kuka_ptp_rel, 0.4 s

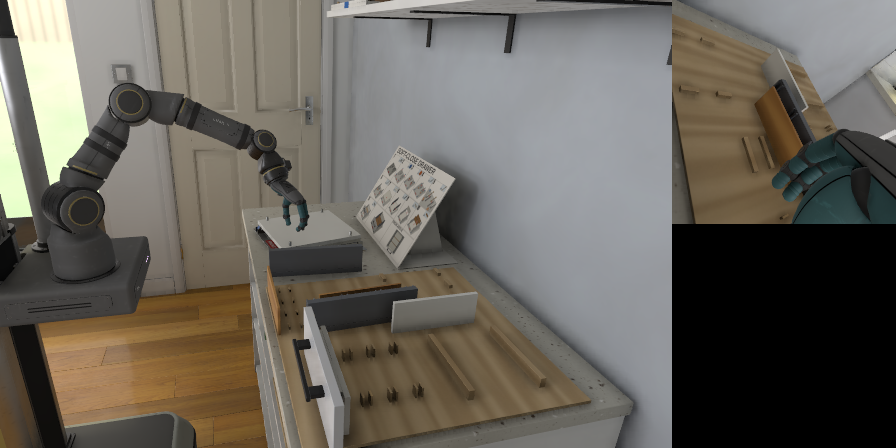R joints -38 31 -34 90 -22 49 78, 559 4 173, 0 0 -100, 56 -83 0, 33, tips 13 17 104, 18 63 105, 4 62 105. Torso joints 494. Base. Camera 399 -1114 627, 22 90 -37, 97 -23 2

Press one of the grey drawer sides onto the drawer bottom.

PTP_REL {A1 -0.17, A2 -0.58, A3 -0.17, A4 0.62, A5 -0.19, A6 -0.17, A7 0.04}
SET_base({forward 49.7, left 57.5, turn_left 0.46})
